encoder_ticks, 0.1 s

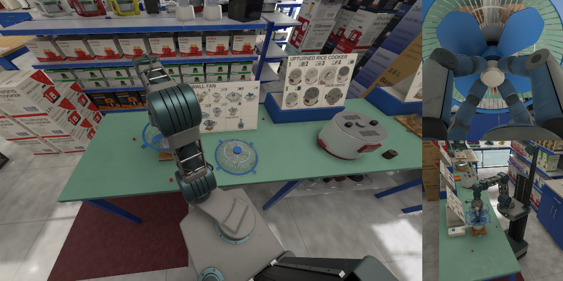R joints -29 28 4 97 -1 79 162, 547 90 1072, 0 0 -100, -94 -34 0, 27, tips 0 -23 156, 22 0 157, 0 23 157, -23 0 156. Torso joints 583. Base. Head -28 51. Camera 7 127 1550, 56 -30 -78, -47 -88 0
1714,2371,2093,3154,2034,2945,3893,27,0,-23,156,22,0,157,0,23,157,-23,0,156,583,0,0,2048,1729,2627

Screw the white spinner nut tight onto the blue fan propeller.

1715,2370,2091,3151,2033,2949,3887,29,0,-25,156,25,0,157,0,25,157,-25,0,156,584,0,0,2048,1730,2627
